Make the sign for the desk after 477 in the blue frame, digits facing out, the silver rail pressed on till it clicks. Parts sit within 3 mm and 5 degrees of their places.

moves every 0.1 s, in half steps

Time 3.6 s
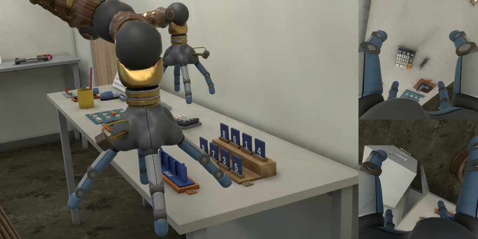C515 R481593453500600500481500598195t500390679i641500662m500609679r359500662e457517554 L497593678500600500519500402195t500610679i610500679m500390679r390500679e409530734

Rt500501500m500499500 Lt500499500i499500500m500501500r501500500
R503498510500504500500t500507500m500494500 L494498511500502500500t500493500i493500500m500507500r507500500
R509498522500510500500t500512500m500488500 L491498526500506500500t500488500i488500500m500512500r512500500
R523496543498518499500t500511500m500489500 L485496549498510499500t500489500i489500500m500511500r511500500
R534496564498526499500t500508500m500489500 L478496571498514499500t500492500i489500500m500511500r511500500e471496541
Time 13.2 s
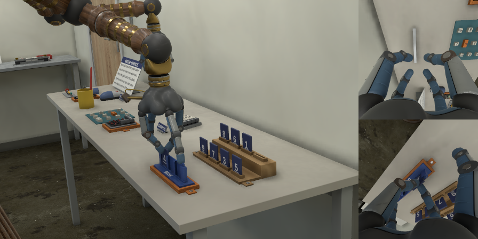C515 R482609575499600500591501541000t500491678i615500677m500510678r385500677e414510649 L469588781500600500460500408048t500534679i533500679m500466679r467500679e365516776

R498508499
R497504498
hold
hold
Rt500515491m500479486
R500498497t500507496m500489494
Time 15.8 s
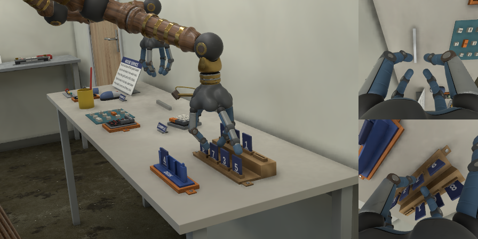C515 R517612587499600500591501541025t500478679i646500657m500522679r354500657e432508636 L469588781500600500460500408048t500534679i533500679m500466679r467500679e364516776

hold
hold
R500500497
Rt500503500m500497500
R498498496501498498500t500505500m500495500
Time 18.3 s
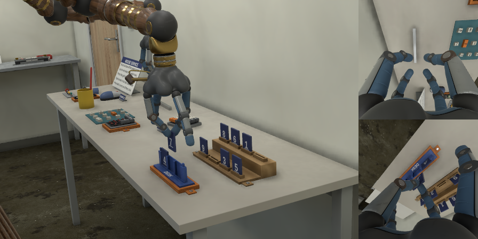C515 R487595564501600501591499542000t500491678i620500675m500510679r380500675e424504644 L469588781500600500460500408048t500534679i533500679m500466679r467500679e365516776

R492528491e495522494
R497518498
hold
R498498499
hold
hold
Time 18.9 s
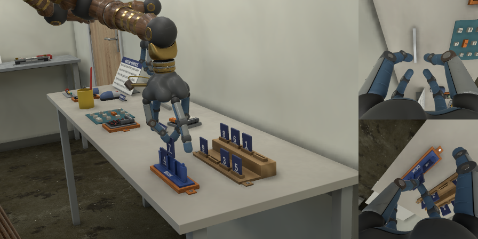C515 R487598564500600500591500542000t500491678i617500677m500510679r383500677e424506644 L469588781500600500460500408048t500534679i533500679m500466679r467500679e365516776

R498502496
R498504496501500498500
R498506496
R498508499
R498510499
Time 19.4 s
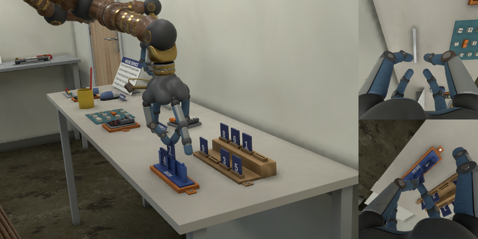C515 R487599564501600501591499542000t500491678i617500677m500510679r383500677e424507643 L469588781500600500460500408048t500534679i533500679m500466679r467500679e365516776

R497510498
R497510498
R500510497
R500508497
R498508496
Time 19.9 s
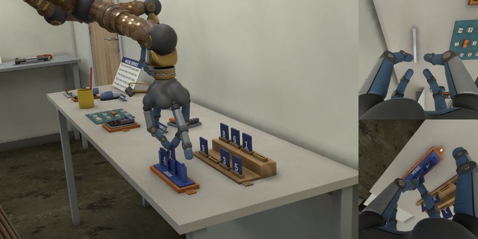C515 R487603564501600501591499542000t500491678i617500677m500510679r383500677e424508643 L469588781500600500460500408048t500534679i533500679m500466679r467500679e365516776

R497510498
R498510499
R498510499
R498510499
R498510499
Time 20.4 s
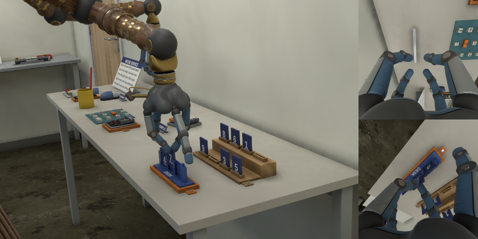C515 R487606564501600501591499542000t500491678i617500677m500510679r383500677e424509642 L469588781500600500460500408048t500534679i533500679m500466679r467500679e365516776

R500510497
R498510496
R497510498
R498510499
R500510497
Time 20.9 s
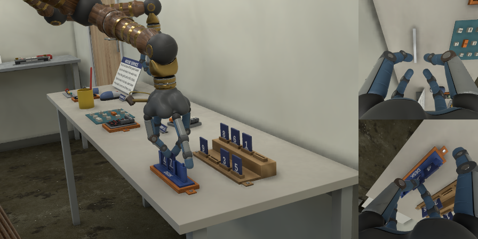C515 R487609564501600501591499542000t500491678i617500677m500510679r383500677e423511641 L469588781500600500460500408048t500534679i533500679m500466679r467500679e365516776

R498510496
R497508498e495512496
R498504499
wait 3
Rt500508495i499500500m500488493r501500500
R498498499t500501500i500501500m500499500r501500500
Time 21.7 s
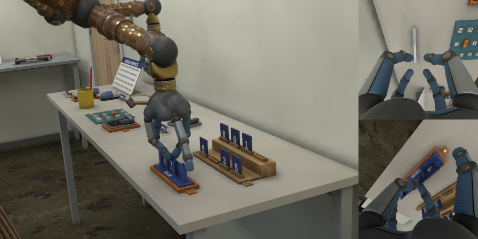C515 R487610564501600501591499542000t500491678i617500677m500509679r383500677e423512641 L469588781500600500460500408048t500534679i533500679m500466679r467500679e365516776

R498496499t500499500i501500500m500501500r499500500
R500492497t500499500i501500500m500501500r499500500
R500480497t500498499m500501499
R500470500t500498499m500502499
R506464509t500491499i512500494m500509499r488500494
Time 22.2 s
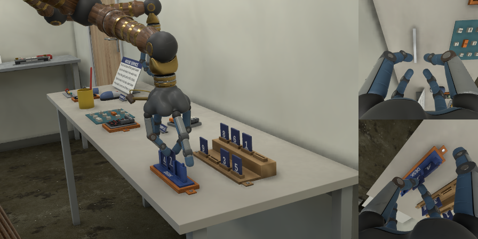C515 R487606564501600501591499542005t500488678i617500677m500512679r383500677e423510642 L469588781500600500460500408048t500534679i533500679m500466679r467500679e365516776

R519462522t500490500i517500490m500510500r483500490
R540470543i516500490r479500487
R557480561t500497501i513500491r483500488e501482508
R565486572i513500490r488500491
R566488575
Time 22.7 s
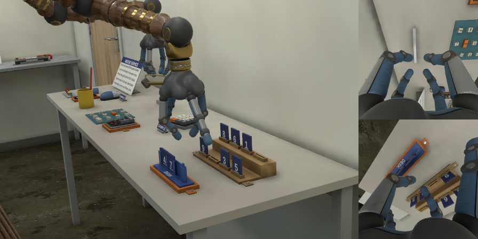C515 R499599578500600500591499541024t500478679i640500663m500522679r358500661e424504645 L469588781500600500460500408048t500534679i533500679m500466679r467500679e365516776

R566488575i506500495r497500497
R569486575r498500498
R569486575e517488491
R565488572e521494486
R559494568
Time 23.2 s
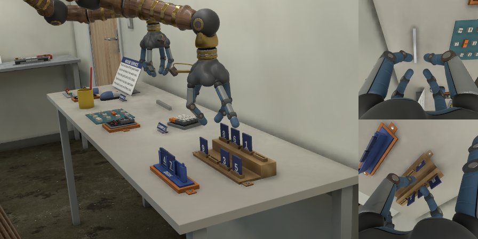C515 R519596599500600500591500541025t500478679i645500658m500522679r354500658e428499644 L469588781500600500460500408048t500534679i533500679m500466679r467500679e364516776

R550502556
R535518539501500498500
R520530523
R508534509501500498500
R500532500
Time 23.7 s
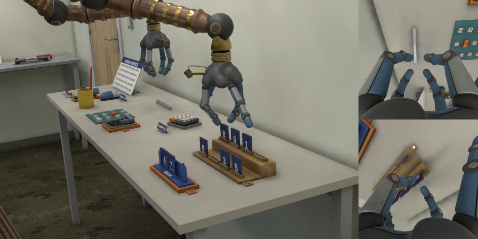C515 R528602610500600500591500541025t500478679i645500658m500522679r354500658e432500639 L469588781500600500460500408048t500534679i533500679m500466679r467500679e364516776

R497520498
hold
hold
hold
R498496496500500500500t500505500m500495500
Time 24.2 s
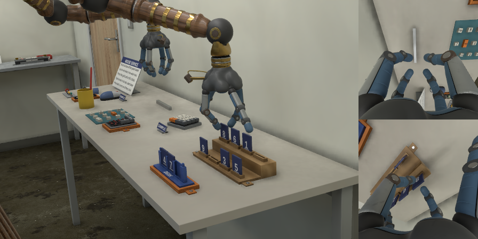C515 R528604610500600500591500541024t500478679i645500658m500522679r354500658e432501639 L469588781500600500460500408048t500534679i533500679m500466679r467500679e364516776

hold
Rt500505500m500495500
Rt500505500m500495500
R497500498t500505500m500495500
Rt500505500m500494500
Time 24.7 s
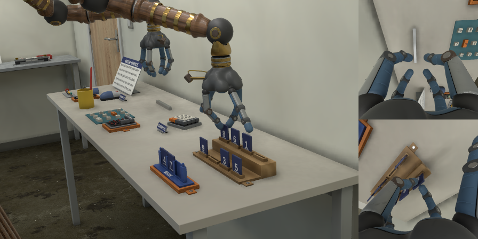C515 R528604610500600500591500541008t500487679i645500658m500514679r354500658e432501639 L469588781500600500460500408048t500534679i533500679m500466679r467500679e364516776

Rt500505500m500494500
R498496499t500505500m500494500
R498484499t500503499m500497499
R498472496t500512492i499500501m500481487r503500503
R491462488t500523482i495500504m500465472r508500506
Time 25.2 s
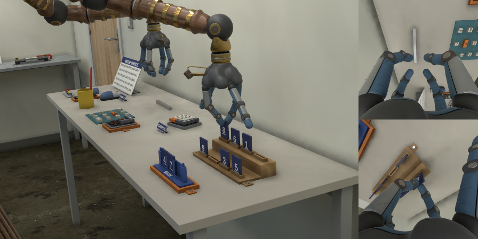C515 R528600609500600500591500542000t500491679i645500659m500510679r356500659e432500640 L469588781500600500460500408048t500534679i533500679m500466679r467500679e364516776

R484460478t500531476i491500507m500457461
R475468461t500530477i492500506r508500506
R465480441i492500506m500458463r508500506e495504504
R454488425i492500506r508500505
R449490418i492500505r508500505
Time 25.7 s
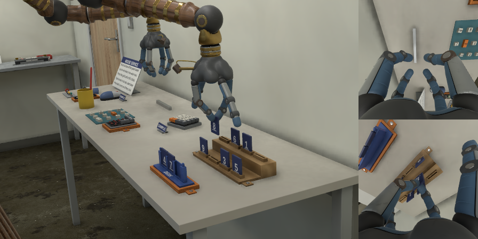C515 R519594595501600500591499542000t500492678i632500669m500509678r370500669e429498643 L469588781500600500460500408048t500534679i533500679m500466679r467500679e364516776

R446490416i492500505r508500505
R446490416i492500505r508500505
R447492417i492500504r509500505
R447492414e507514488
R447492414r506500503e509516484
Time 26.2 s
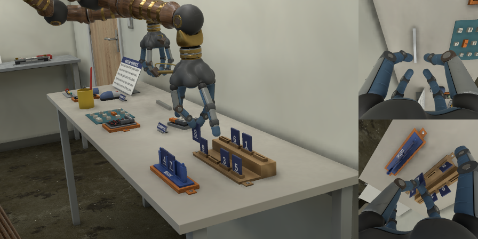C515 R504591572501600500591499542000t500492678i620500675m500509678r381500676e430499642 L469588781500600500460500408048t500534679i533500679m500466679r467500679e364516776

R447492417i496500502r504500502e512516481
R451498422
R456504432
R468514450
R478524466
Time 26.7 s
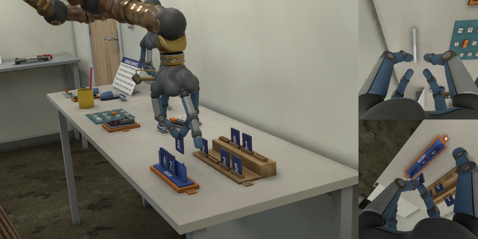C515 R493593554501600500591499542000t500492678i616500677m500509678r384500677e433503637 L469588781500600500460500408048t500534679i533500679m500466679r467500679e365516776

R487530480
R496526492
R498514499
hold
R498500499
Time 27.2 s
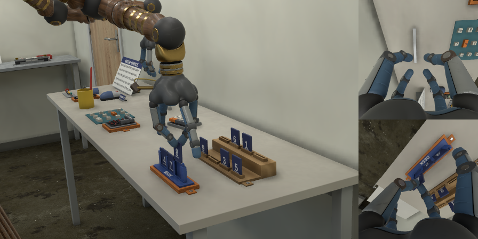C515 R492598553500600500591500541000t500492678i616500677m500509678r384500677e433506636 L469588781500600500460500408048t500534679i533500679m500466679r467500679e364516776

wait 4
R498500499
hold
hold
Rt500529478i507500495r493500495
Ri509500494r491500494
Ri511500493r489500493
Ri513500492r487500492
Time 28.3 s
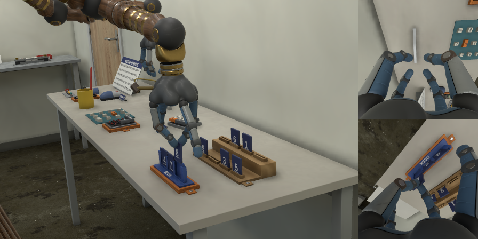C515 R492598553500600500591500541000t500492678i624500672m500509678r376500672e433506636 L469588781500600500460500408048t500534679i533500679m500466679r467500679e365516776

Ri513500491r487500491
Ri511500491r488500491
Ri508500494
hold
hold
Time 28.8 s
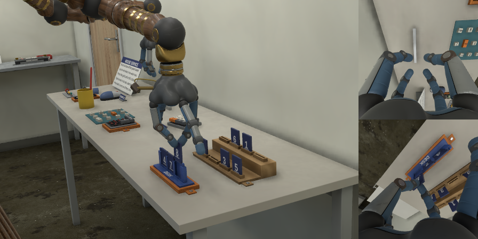C515 R492598553500600500591500541000t500492678i641500660m500509678r360500661e433506636 L469588781500600500460500408048t500534679i533500679m500466679r467500679e365516776

hold
R500500497503500500500
R498504496
R497506498
R497508498
R498510499
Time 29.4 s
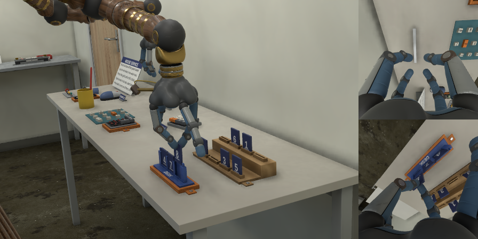C515 R492599553500600501591499541000t500492678i641500660m500509678r360500661e433506635 L469588781500600500460500408048t500534679i533500679m500466679r467500679e365516776

R500510497
R498510496e498512496
R498510496e498510496
R500510497e498508496
R498508499
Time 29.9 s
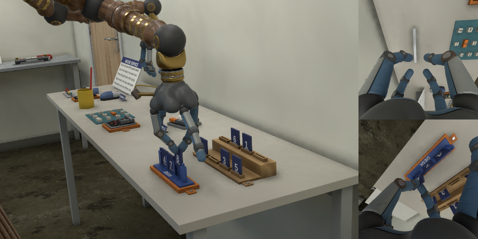C515 R492603553500600501591499541000t500492678i641500660m500509678r360500661e433508634 L469588781500600500460500408048t500534679i533500679m500466679r467500679e365516776

R497510498
R498510499
R500510497
R500510497
R497510498
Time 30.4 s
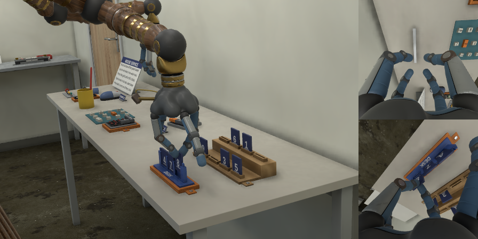C515 R492606553500600501591499541000t500492678i641500660m500509678r360500661e433510633 L469588781500600500460500408048t500534679i533500679m500466679r467500679e365516776

R497510498
R498510499
R498510499
R497510498
R498510496
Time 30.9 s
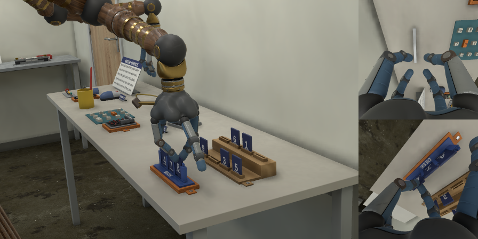C515 R492609553500600501591499541000t500492678i641500660m500509678r360500661e433511633 L469588781500600500460500408048t500534679i533500679m500466679r467500679e365516776

R500510497
R498506499
R498502499
hold
hold
Rt500523484m500467474 L498500499
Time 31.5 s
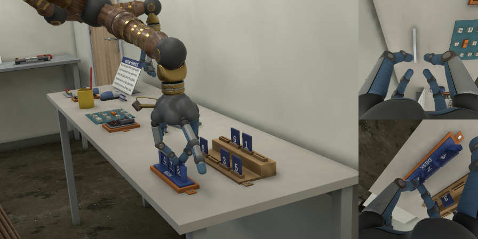C515 R492610553500600501591499541000t500492678i641500660m500509678r360500661e432511633 L469588781500600500460500408048t500534679i533500679m500466679r467500679e365516776

R498496496t500508496m500488493 L501504498
R498494496t500499500m500501500 L503508500
R498492499t500499500 L504512501
R498484499t500499499m500501499 L507518500
R500472497t500498499m500501499 L507522500
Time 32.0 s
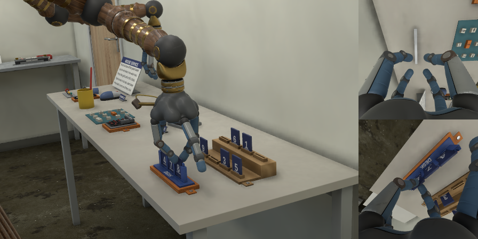C515 R492608553500600501591499541003t500489679i641500660m500512679r360500661e433510633 L471592781500600500460499408048t500534679i533500679m500466679r467500679e366517775

R507464490t500495499i501500500m500505499r499500500e508490499 L506528502
R518458483t500488500i503500499m500511500r498500500e517488491 L504532501
R536460469t500491501i504500498m500510501r499500500e535484471 L504536498
R555464454r498500499e551480453 L504540498
R565468444i501500499r497500498e556484440 L502542497
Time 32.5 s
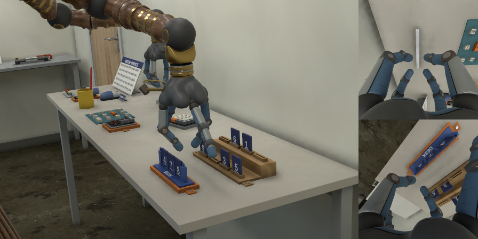C515 R500598546500600501591499541024t500478679i645500658m500522679r358500660e440506628 L473602782500600499460499408048t500534679i533500679m500466679r467500679e369520772

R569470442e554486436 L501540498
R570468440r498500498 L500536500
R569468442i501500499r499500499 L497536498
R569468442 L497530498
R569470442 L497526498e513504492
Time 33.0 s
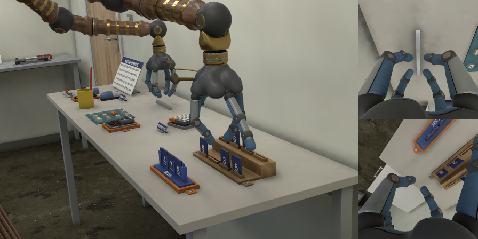C515 R518590532499600501591500541025t500478679i646500658m500522679r355500658e455500608 L473613782500600499460499408048t500534679i533500679m500466679r467500679e371524769

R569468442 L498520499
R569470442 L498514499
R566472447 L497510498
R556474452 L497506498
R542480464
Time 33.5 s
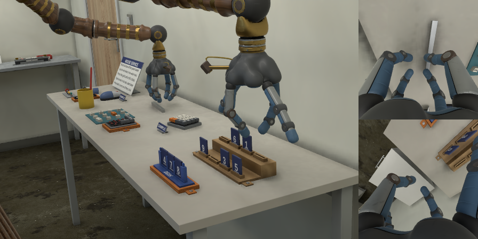C515 R538582517499600501591500541025t500478679i646500657m500523679r354500657e465493586 L473618782500600500461500408048t500534679i533500679m500466679r467500679e371525768

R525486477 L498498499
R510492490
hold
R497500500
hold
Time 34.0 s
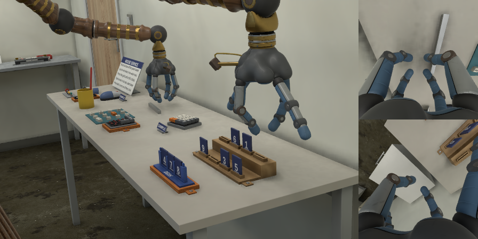C515 R543580513500600501591499541025t500478679i646500657m500523679r354500657e466492581 L473618782500600500460500408048t500534679i533500679m500466679r467500679e371525768

hold
hold
L489498484500502500500
L479498471500504500500
L467498455501506498500
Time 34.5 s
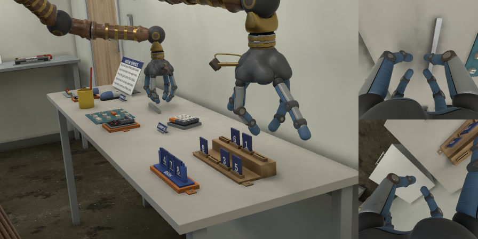C515 R543580513500600501591499541025t500478679i646500657m500523679r354500657e466492581 L470618778500600500459500409048t500534679i533500679m500466679r467500679e369527768

L457498444500506500500e460518500
L462498451500506500500e472512501
L474498465500506500500
L486498482499504502500
hold
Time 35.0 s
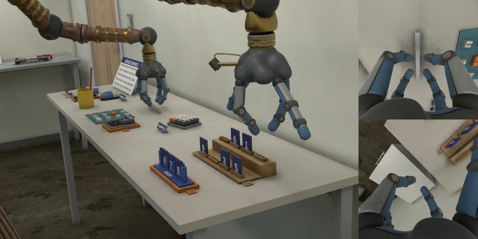C515 R543580513500600501591499541025t500478679i646500657m500523679r354500657e466492581 L463618769500600500454500411048t500534679i533500679m500466679r467500679e359530768

hold
L498498499
hold
hold
L498514499t500494499i496500500m500504500r504500500
L500528500
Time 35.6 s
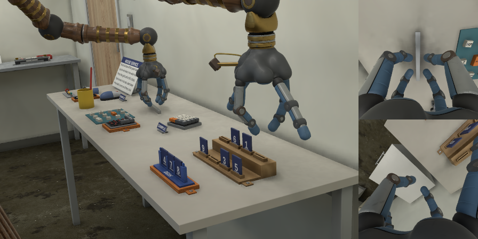C515 R543580513500600501591499541025t500478679i646500657m500523679r354500657e466492581 L463619769500600500454500411047t500533679i533500679m500466679r467500679e360531768

L498528499t500494500i495500500m500505500r505500500
L498520499t500496500i495500500m500505500r505500500
Lt500496500i495500500m500505500r505500500
L497500498t500495500i495500500m500505500r505500500
Lt500496500i495500500m500505500r505500500
